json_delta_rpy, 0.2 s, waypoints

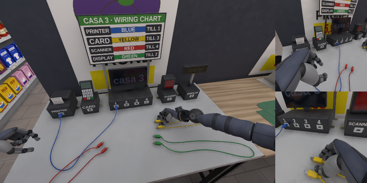R 549 -249 14, 0 66 -75, 100 -3 -3, 15, tips 15 25 125, 15 67 126, 6 43 74, -10 40 66, -21 39 60. L 441 331 178, -3 -65 -76, -98 17 -11, 13, tips 14 -27 124, 15 -67 125, 7 -44 74, -10 -40 66, -21 -39 59. Base. Head -12 40. Camera 133 -18 631, 75 -16 -64, -21 -98 0

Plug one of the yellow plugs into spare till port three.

{"right": {"position": {"x": -0.8, "y": 0.3, "z": -1.6}, "rotation": {"roll": -0.1, "pitch": 0.3, "yaw": 0.1}, "grip": 0.08, "thumb": {"thumb_x": 0.0, "thumb_y": 6.1, "thumb_z": 0.0}, "index": {"index_x": -0.5, "index_y": -4.5, "index_z": 0.0}, "middle": {"middle_x": -0.1, "middle_y": 0.3, "middle_z": 0.6}, "ring": {"ring_x": -0.1, "ring_y": 0.0, "ring_z": 0.0}, "little": {"little_x": 0.3, "little_y": 0.0, "little_z": 0.3}}, "left": {"position": {"x": 0.6, "y": -0.2, "z": -0.2}, "thumb": {"thumb_x": -0.2, "thumb_y": 0.3, "thumb_z": 0.1}, "index": {"index_x": -0.1, "index_y": -0.2, "index_z": 0.1}, "middle": {"middle_x": -0.9, "middle_y": 0.0, "middle_z": 0.2}, "ring": {"ring_x": -0.1, "ring_y": 0.1, "ring_z": -0.1}, "little": {"little_x": -0.4, "little_y": 0.2, "little_z": 0.1}}}
